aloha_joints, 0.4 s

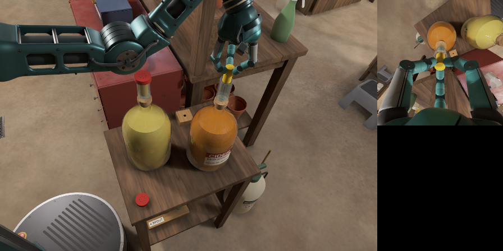R joints 34 71 65 -35 -106 -141, 530 -381 1143, 2 -3 -100, 3 100 -3, 15, tips 0 -17 150, 14 8 150, -13 8 150. Torso joints 652. Base. Camera 20 -540 1559, 55 27 -79, 53 -84 8
[0.597, 1.241, 1.127, -0.615, -1.856, -2.462, 0.10, 0.000, -0.017, 0.150, 0.014, 0.008, 0.150, -0.013, 0.008, 0.150, 0.652, 0.000, 0.000, 0.000]

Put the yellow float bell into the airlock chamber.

[0.597, 1.200, 1.150, -0.612, -1.841, -2.450, 0.10, 0.000, 0.008, 0.135, -0.017, -0.010, 0.126, 0.018, -0.009, 0.125, 0.652, 0.000, 0.000, 0.000]
